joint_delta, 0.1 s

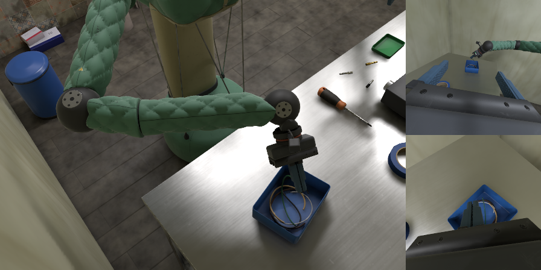R joints 79 42 -82 104 -142 79 76, 915 -192 987, 69 -15 -71, -21 -98 0, 1. L joints 26 56 -8 116 122 -50 130, 716 309 1179, 37 -93 -7, -93 -36 -11, 110. Torso joints 662. Camera 1199 -558 1869, -52 22 -83, 50 86 -8

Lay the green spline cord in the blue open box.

R481479497480506497504499 L500500500501500501501500
